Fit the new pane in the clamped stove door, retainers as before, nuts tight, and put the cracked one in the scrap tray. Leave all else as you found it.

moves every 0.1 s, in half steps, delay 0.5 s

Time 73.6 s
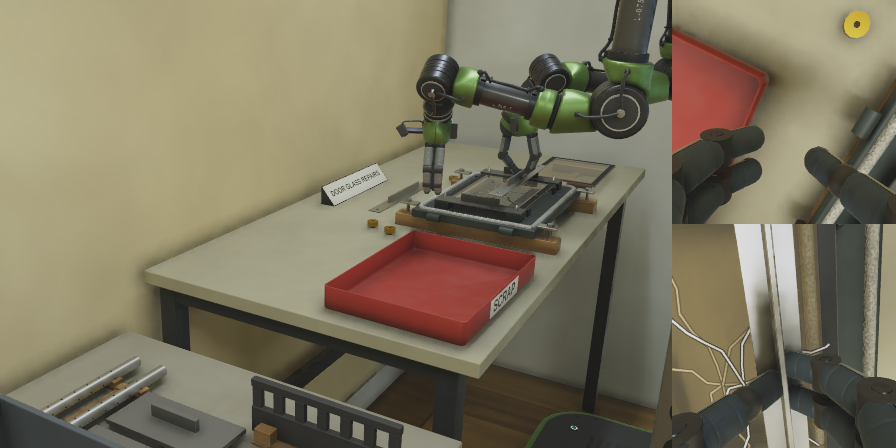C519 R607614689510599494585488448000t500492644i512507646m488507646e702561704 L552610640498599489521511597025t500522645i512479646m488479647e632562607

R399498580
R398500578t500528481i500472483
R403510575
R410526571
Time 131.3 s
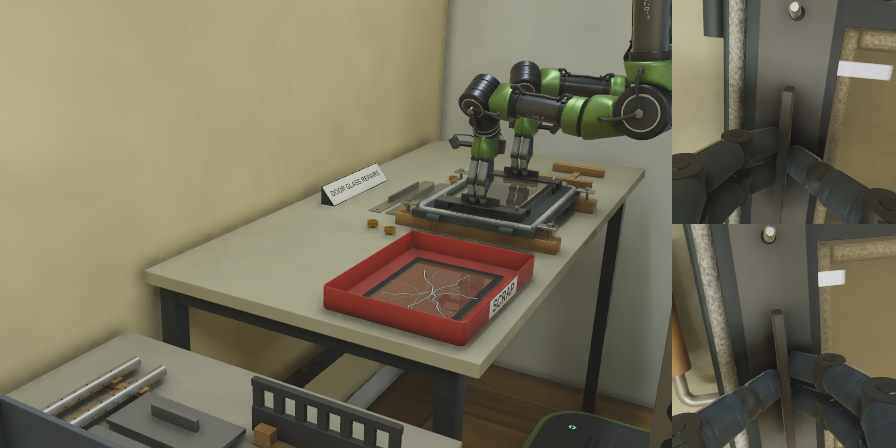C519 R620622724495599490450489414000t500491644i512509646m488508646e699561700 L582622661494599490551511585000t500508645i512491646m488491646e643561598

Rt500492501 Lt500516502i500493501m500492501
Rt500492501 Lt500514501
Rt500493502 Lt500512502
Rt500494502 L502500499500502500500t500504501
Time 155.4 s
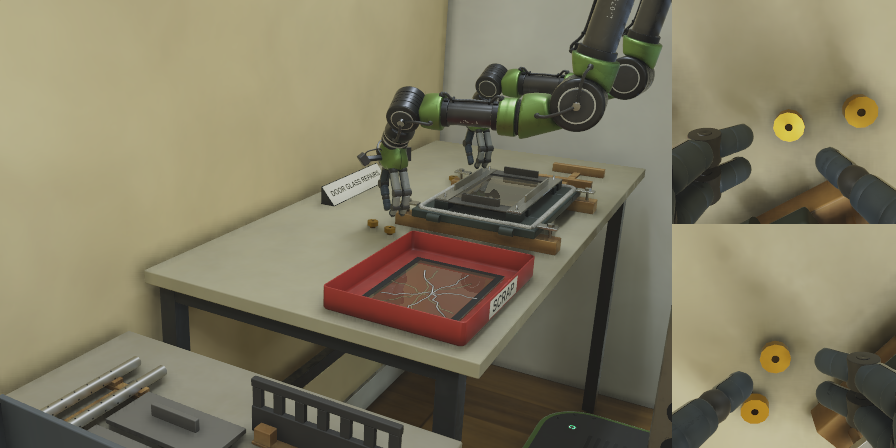C519 R598629769502600493533492406038t500472645i512527647m488527647e675560710 L532629658503600493467508594039t500529646i512473647m488472647e616560614

R502512499t500502500i500498500m500497500 L502512499t500497500i500503500m500503500
Rt500502500i500498500m500498500 Lt500497499i500502499m500503499
Rt500515495i500488497m500488497 Lt500485495i500511497m500512497
R502500499t500528486i500477491m500477491 Lt500474488i500521492m500521492
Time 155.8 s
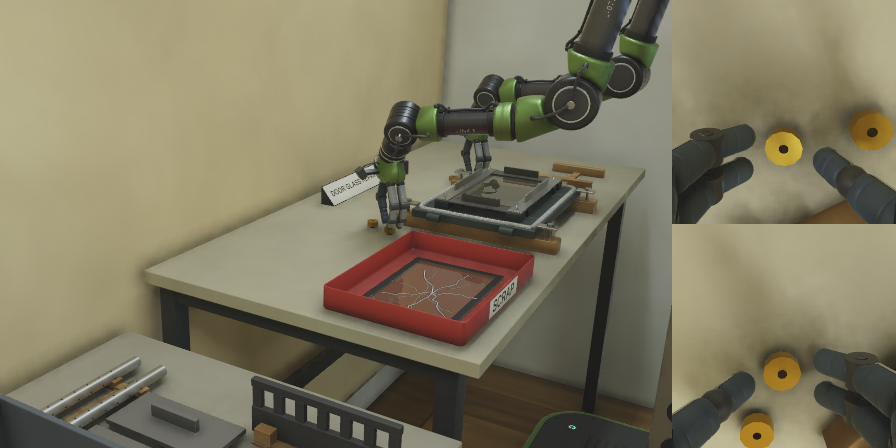C519 R598637770502600493533492406034t500474645i512525647m488525647e674560712 L531637658503600493467508594034t500526646i512475647m488475647e614560614

Rt500532481i500474488m500473487 Lt500469482i500525489m500526488
Rt500528483i500477489m500473487 Lt500472483
R502490499t500528484i500475488m500471486 L502492499t500475486i500522490m500525489
R502480499t500527485 L502480499t500481492i500518493m500520492
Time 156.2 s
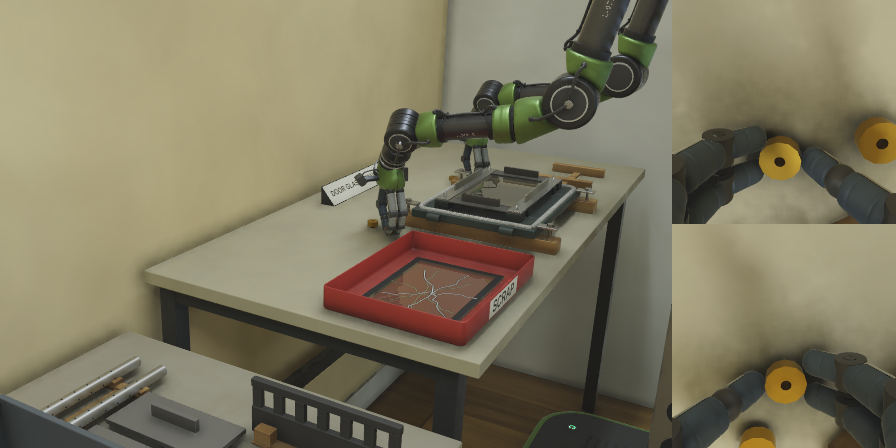C519 R598639770502600493533492406022t500480645i512519646m488519646e673560712 L531640658503600493467508594020t500519645i512481646m488481646e613559615

R503458498 L503458498t500482492
R506438494500498500500 L508438498500498500500
R517424478500490500500 L527424495i500517493
R531422458500482500500 L552420494500496500500
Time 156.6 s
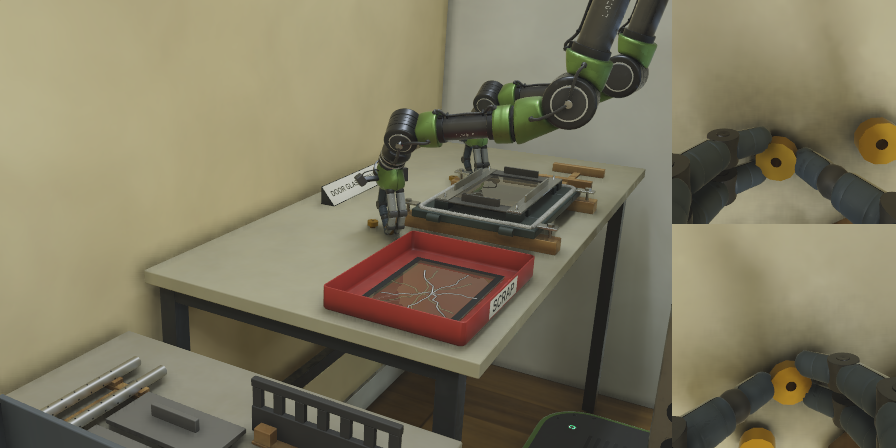C519 R598640770502600493533492406013t500486642i512515645m488518646e673560712 L531640658503600493467508594013t500513643i512484645m488483646e613559615

R545426435500472500500 L581426491500494500500t500479489i500519492m500521491
R558434418499464498500 L599432487500492500500t500476488i500521491m500523490
R565446407499460498500 L614446484500492500500t500474486i500523490m500525488
R569458402500458500500 L620458486499492498500
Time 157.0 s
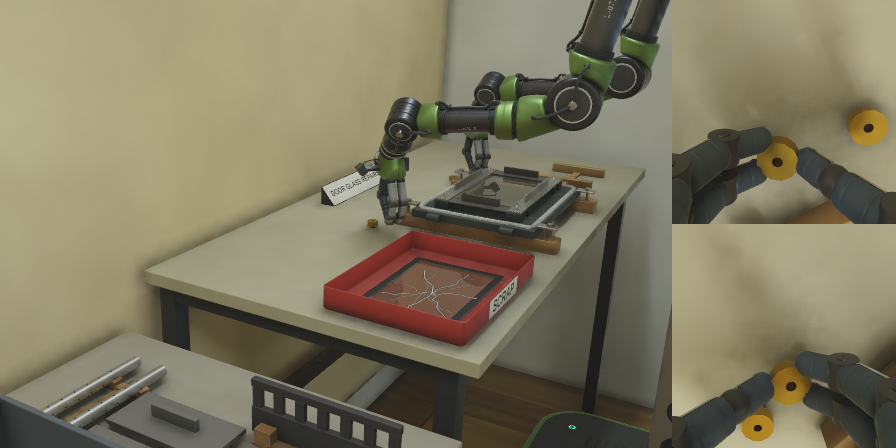C519 R598632769502600493533493406013t500486642i512515645m488518646e674560711 L531632658502600493467507594014t500514643i512484645m488483646e615560614

R569470397500456500500t500526486 L624472485499492498500i500522490
R571480396500454500500 L624482485499492498500
R572486395497454499500 L628488483500492500500t500475487m500524489
R574490394497454499500 L628488483502492499500
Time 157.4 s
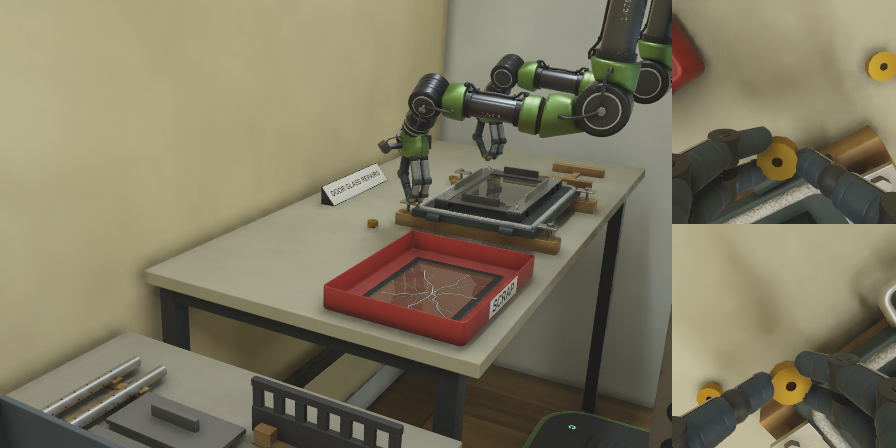C519 R607618756504600494552493415013t500486642i512515645m488518646e689562701 L548618656502600493463507593013t500514643i512484645m488483646e632562607

R572492398497456499500 L623490484502492499500
R566494404498458501500 L616492486500492500500
R559496415498464501500 L602498487500492500500
R548500429498470501500 L584502489
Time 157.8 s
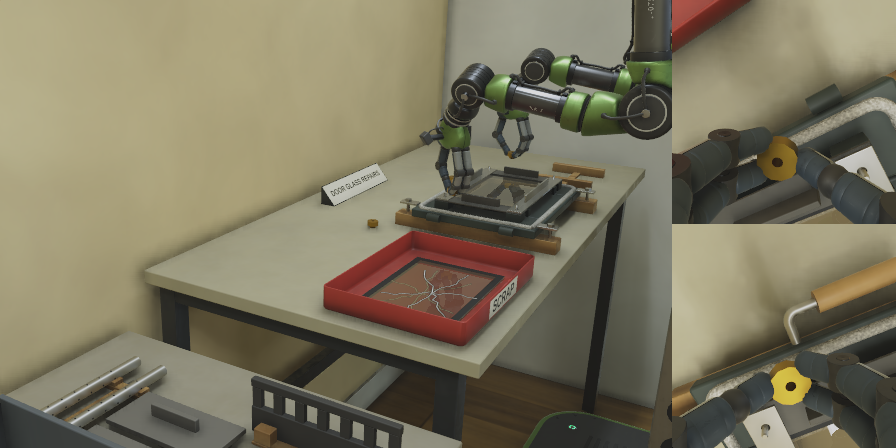C519 R618614740505600496571493430013t500486642i512515645m488518646e703560695 L567615654503600493459508591013t500514643i512484645m488484646e645561600

R536504448499476498500 L560504492501496497500
R523504465499484498500t500526486m500471485 L542502496
R512502481 L522502498
L509500499500498500500t500476488
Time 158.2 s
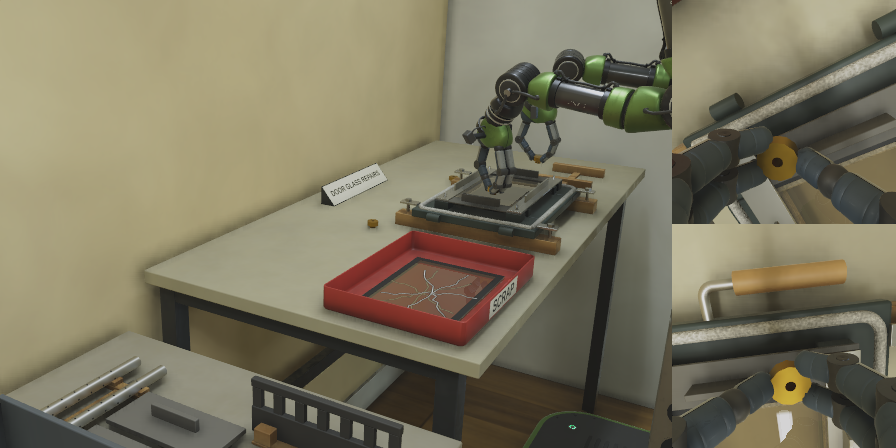C519 R631613721507600497588493453013t500486642i512515645m488518646e726554691 L590613651503600493454507588013t500514643i512484645m488484646e660554581

R502500499
hold
hold
hold
